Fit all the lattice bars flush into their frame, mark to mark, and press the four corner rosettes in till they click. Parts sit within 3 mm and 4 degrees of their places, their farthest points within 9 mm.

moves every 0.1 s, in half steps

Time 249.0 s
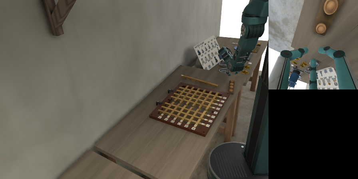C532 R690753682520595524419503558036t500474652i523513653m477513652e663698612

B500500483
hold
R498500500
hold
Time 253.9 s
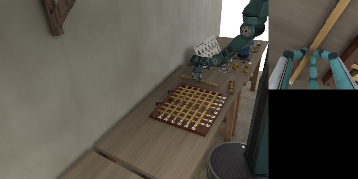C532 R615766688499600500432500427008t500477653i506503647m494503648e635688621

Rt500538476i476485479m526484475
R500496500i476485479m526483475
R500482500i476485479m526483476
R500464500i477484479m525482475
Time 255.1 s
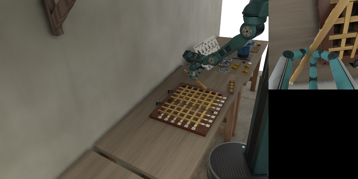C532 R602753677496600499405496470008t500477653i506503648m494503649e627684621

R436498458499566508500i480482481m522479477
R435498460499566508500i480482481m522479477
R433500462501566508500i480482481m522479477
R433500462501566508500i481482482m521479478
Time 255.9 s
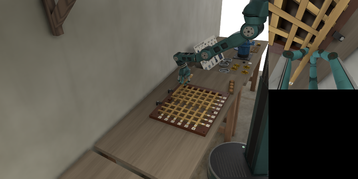C532 R574753659488599511424484563008t500477653i506503648m494503649e613673621

R452500446503566505500i483481483m520478478
R460500441501566504500i483481484m519478479
R472500433502566502500i484481484m519477479
R483500427500566500500i484481484m519477479
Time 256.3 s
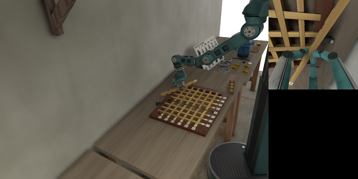C532 R565753647492598518460481590008t500477653i506503648m494503649e614680613

R496500419496566499500t500540473i484481485m518477480
R506500408492566501500i485481485m518477480
R520502398490566500500i485481485m518477480
R530500393486564502500i486481485m517477480
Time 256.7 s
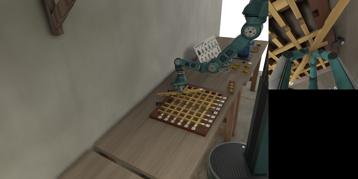C532 R566753629501599515505485599008t500477653i506504648m494503649e622691602

R539500391483562504500t500540472i486481486m517476480
R543500389483560506500i487481486m517476480
R542504399483554506500i487481486m516476481
R537510417485544506500i487481487m516476481
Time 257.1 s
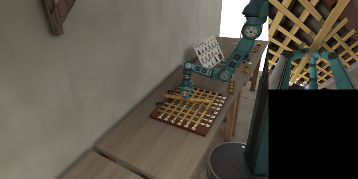C532 R574753606501600503545497589008t500477653i506504648m494503649e639702589

R525522445491530507500i488480487m516476481
R513530468495518503500i488480487m516476481
R506522487498508502500i488480487m516477481
Rt499540471i489480487m516477481
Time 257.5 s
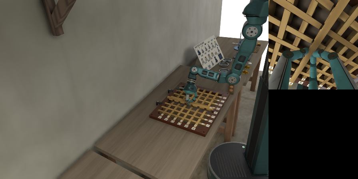C532 R578758598499600498559502581008t500477653i506504648m494503649e648705583

Rt499540471i489479487m516477481
R500500500t499540471i489479487m516477481
R500500500i490479488m516477482
Ri490479488m516477482
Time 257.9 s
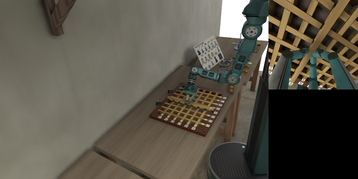C532 R578758598499600498558502581008t500477652i506504648m494503649e648705583

Ri490479488m516477482
Ri490479488m516477482
R500500500i490479488m516477482
R500504498502500500500t499540471i491479488m516477482
R502508498502500498500t499540471i491479488m516477482
R502514498502500498500t499540471i491479488m516477482
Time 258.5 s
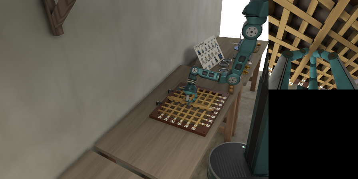C532 R578759598499600499559501581008t500477652i506504648m494503649e648705583

R500518498t499540471i491479488m516477482
R500522498t499540471i491479488m516477482
R502522500t500536478i472484473m529483471
R502524500
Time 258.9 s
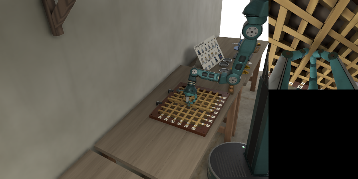C532 R578762597499600500558501581008t500477652i506504648m494503648e648705583

R502524500
R502522500
hold
hold
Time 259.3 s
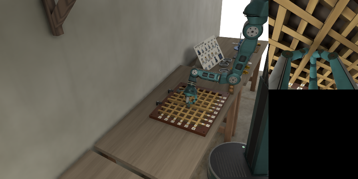C532 R578763597498600500558502581007t500477652i506503647m495503648e648705583

R505514497
R507510495
R511510494
R515510492
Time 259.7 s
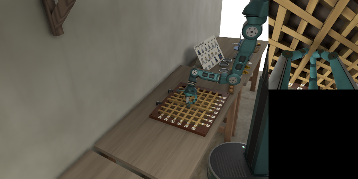C532 R578763597498600500558501581007t500477652i506503647m495503648e649705583

R516512488
hold
R511514494
R504516499
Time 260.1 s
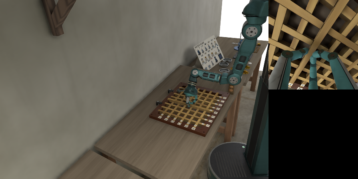C532 R578763597498600500559501581007t500477652i505503647m495503648e649705582

R500516502
R495514503
hold
hold
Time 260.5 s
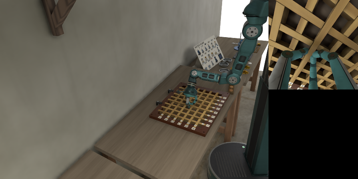C532 R578765597499600500558501581007t500477652i505503647m495503648e648705583

hold
Rt500520491i485491489m516491488
R497504504t500499500i499500500m501500500
R497502504i501500500m499500500
R499500504
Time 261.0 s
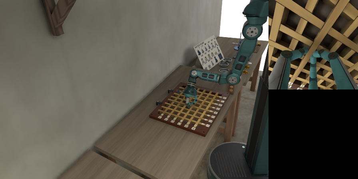C532 R578764597499600500558501581011t500474653i507504648m494504648e648705583

R500498502
R502494502
R502482502
R503472505502500500500t500500499i501501500m499501500
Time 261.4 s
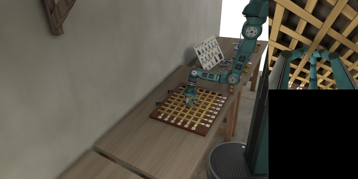C532 R578763598499600500558501581013t500473653i507504648m493504649e648705583

R507478509505500497500t500498499i503502500m497502500
R508490511505500495500i505503500m495503500
R506500511505500495500t500499500i509505503m490506502
R505504509505500497500t500501500i510506504m489506503
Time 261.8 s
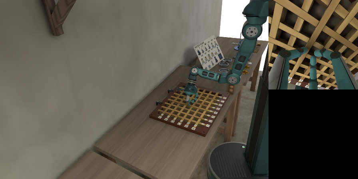C532 R579760600501600503558497581019t500471652i511506648m489506648e648705583

R503510507t500503500i509505504m491505503
R502514502502500498500
R502518502i503502501m497502501
R502520502
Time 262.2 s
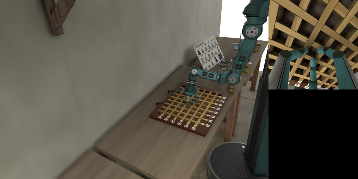C532 R580762600502600504558495581032t500475651i521512652m479512652e648705583

R502516502t500500501
hold
Rt500499502
R503516505
R503514505t500498502
R503508505t500497503
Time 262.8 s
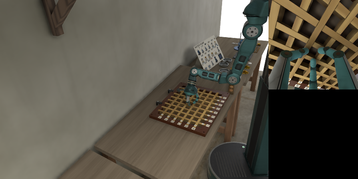C532 R580762600501600503558496581033t500476651i521512652m478513652e648705583

R503500505t500495503i502501501m498501501
R501486504t500495502
R506470503502502498500t500495501i502501500
R523460508502512500500t500499500
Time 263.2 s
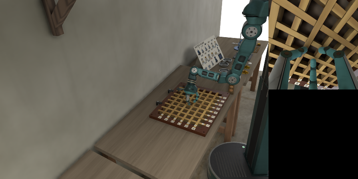C532 R580759601503600504559495581039t500471654i523513653m477513653e648705583

R550462516500524500500t500501499
R581474526498538500500
R600488535498546502500
R613498541500554502500t500501499
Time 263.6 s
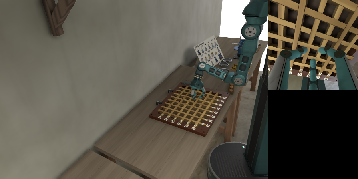C532 R595753606503600503576496565038t500472653i524514652m477513653e660706578

R615500544500556500500
R617502542500556500500
R617502542500556500500
R617502542500558500500
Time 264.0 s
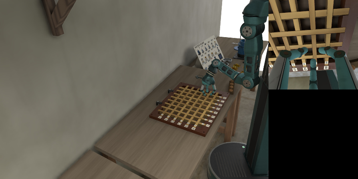C532 R618753614502600500595498530038t500472652i524514652m477513653e670706565

R619500544500558500500
R619500544502556500500
R618502546502556498500
R617502544500556498500
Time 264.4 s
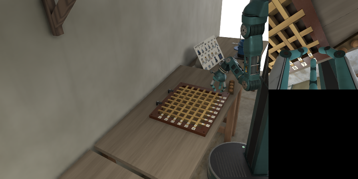C532 R642753623500600500600500490038t500472652i524514652m477513653e665704556

R613502543500554498500
R600504537500548500500
R586510533502540498500
R563518524502530498500
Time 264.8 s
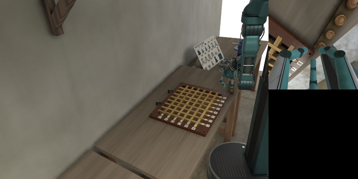C532 R663754631499600500590501457038t500472652i524514652m477513653e658705561

R542522515500520498500
R521516507
R507506505
hold
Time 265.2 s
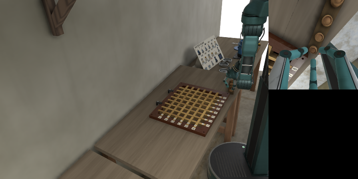C532 R668757633500600500586500449038t500472652i524514652m477513653e658706563

hold
hold
R500512500
R500526500
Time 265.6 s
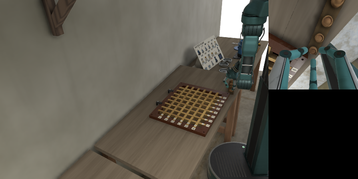C532 R668757633500600500586500449038t500472652i524514652m477513653e658706563

R498530498
R498524498t500502500i498499500m503498500
R500516500t500505500i496498500m505497500
R500510500
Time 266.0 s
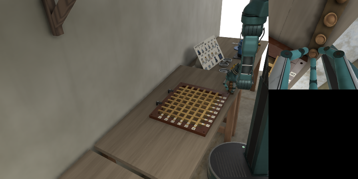C532 R668763633500600500586500449032t500476652i521512652m480512653e658705563

Rt500505500i496498500m505497499
R500502500t500505500i496498500m505497499
Rt500505500i496498500m505497500
Rt500501500i499500500m501500500
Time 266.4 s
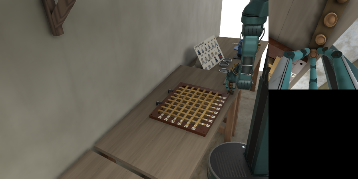C532 R668763633500600500586500449024t500480653i519511653m483510653e658705563

Rt500512494i484491492m516491491
Rt500524486i470483479m530483478
Rt500532479i462478467m538478466
hold
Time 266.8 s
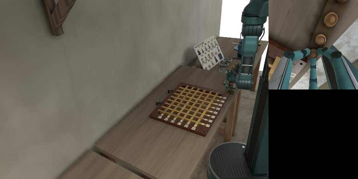C532 R668763633500600500586500449020t500482651i516509651m485509651e658705563

Rt500526485i468482476m532481475
Rt500522488i473485482m527484481
R500498500
R500484500
R498468498
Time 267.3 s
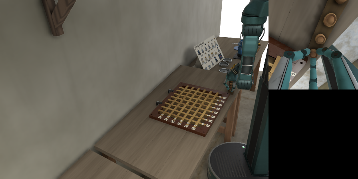C532 R668762633500600500586500449020t500481652i516510651m485509651e658705563

R489454490500504500500
R477452478500508500500
R461468464500514500500
R452490454500518500500
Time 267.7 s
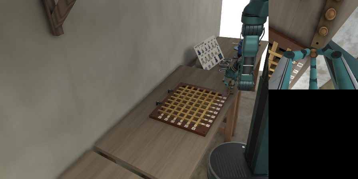C532 R664754629500600500583500445020t500481652i516510651m485509651e657704557

R458510459500516500500
R472518473500510500500
R488516488
R496508497500502502500
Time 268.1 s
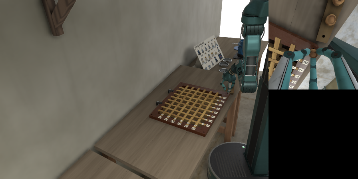C532 R658756623500600500579500438020t500481652i516510651m485509651e657702548

hold
R500500500
hold
hold
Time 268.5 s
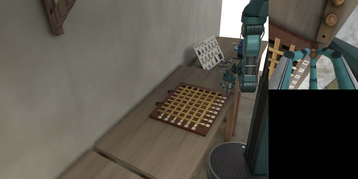C532 R658756623500600500578500438020t500481652i516510651m485509651e657702547

hold
hold
R500504498t500520490i476486485m524485484
R498510498t500518491i478488487m522487486
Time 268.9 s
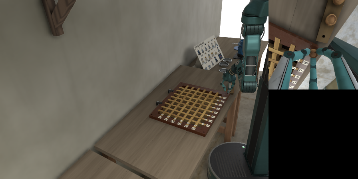C532 R658757622500600500578500438020t500481652i517510651m485509652e657702547

R498514498t500516492i480489488m520488487
R498514498t500515492i481489489m519488488
R500510500t500514493i483490490m518489489
Ri483490491m517489490
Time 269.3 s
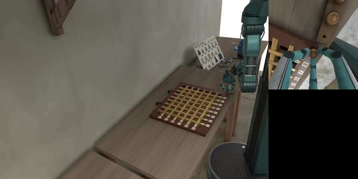C532 R658759622500600500578500438021t500481652i517510652m485509652e657701547

Rt500516492i481489489m519488488
Rt500514493i483490491m517490490
Rt500510495i487493493m513492493
R498506500t500504499i495497498m505497498
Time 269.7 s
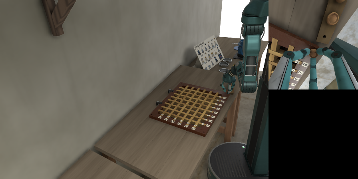C532 R658759622500600500578500438021t500481652i517510652m485509652e657701547

R498512500t500499500i501500500m499500500
R500512500t500499500
R500508500t500498500i501501500m499501500
Rt500498500i501501500m499501500
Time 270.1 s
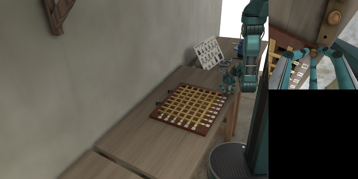C532 R658761622500600500578500438025t500479652i519511652m483510652e657701547

hold
R500498500
R500494500t500503500i498499500m502499500
R500486500t500505500i497498500m504498500
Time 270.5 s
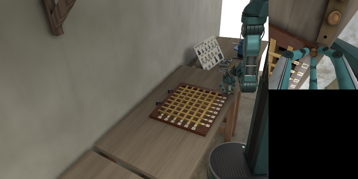C532 R657761622500600500578500438025t500479652i519511652m483510652e657701547

R500480500
R500484500t500505500i496498500m503498500
R500492500i496498500
R500504500t500501500i499500500
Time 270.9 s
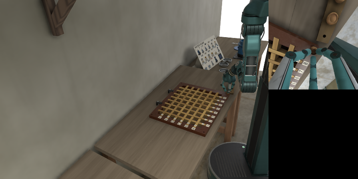C532 R657758622500600500578500438016t500484652i515509652m486508652e657701547

R500514500t500504498i494497497m507496497
R500520500t500501500i499499500m501500500
R500520500t500503499i496498499m504498498
R500518500t500504498i494496497m506497497
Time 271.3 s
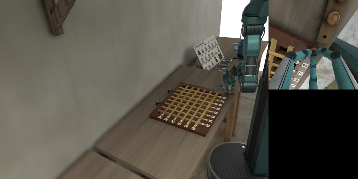C532 R658760622499600500578501438013t500486651i514508652m487507652e657701547

hold
hold
Rt500503499
R500512500
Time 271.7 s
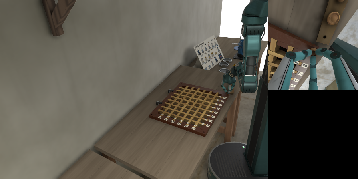C532 R658760622500600500578501438013t500486651i514508651m487507651e657701547

R500502500
R500490500t500502499i495497498m505497498
R501478504t500501500i498499500m501499500
R504470511500504500500t500498500i501501500m499501500
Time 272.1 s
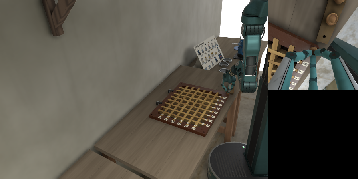C532 R658758622500600500578500438008t500488650i511507650m490506651e657702547

R518472525500510500500t500492501i508505501m492505501
R532476541500514500500t500486501i512507501m487507501
R543484561500520500500t500488501i509505501
R550494570500524500500t500493501m493504501
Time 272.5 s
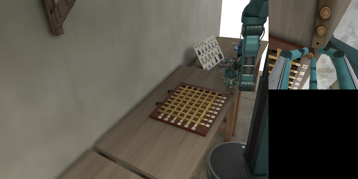C532 R663753630500600500572500431033t500475652i522512652m479512652e657704555

R550504568500524498500t500497501i502501501
R544508559500520498500
R532516543500514500500
R520520527500510500500
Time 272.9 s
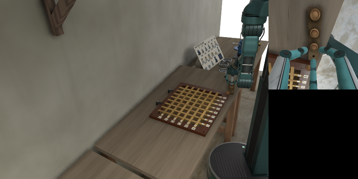C532 R673756643499600500561500421038t500472653i524514653m477514652e660706567

R510514512
R503506505
hold
hold
hold
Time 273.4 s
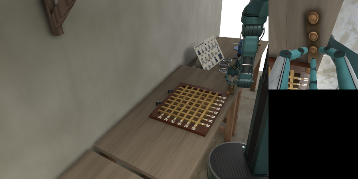C532 R674757644500600500560500420038t500472653i524514653m476514652e661706569

R498512498
R498524498
R500530498
R500526500t500503500i497498500m502499500
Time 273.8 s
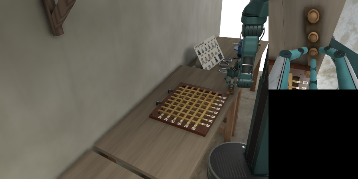C532 R674761644500600500560500420038t500472653i524514653m476514652e661706568

R500518500t500505500i495497500m504498500
R500510500t500505500
Rt500505500i495497500m504498500
Rt500505500i495497500m504498500
